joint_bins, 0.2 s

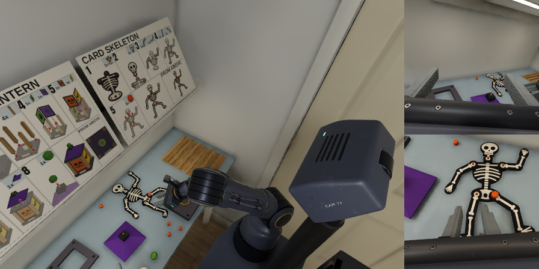R joints -57 69 -56 126 142 48 47, 480 -54 65, 61 34 -71, 48 -88 0, 30. L joints 62 12 -1 142 91 77 12, 361 307 246, 92 -39 -7, -38 -92 6, 110. Torso joints 511. Base. Camera 68 346 1053, 36 -61 -70, -81 -58 10

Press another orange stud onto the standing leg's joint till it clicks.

122 130 130 145 122 147 110 69 128 130 128 128 128 128 126 255 130 128 128 128
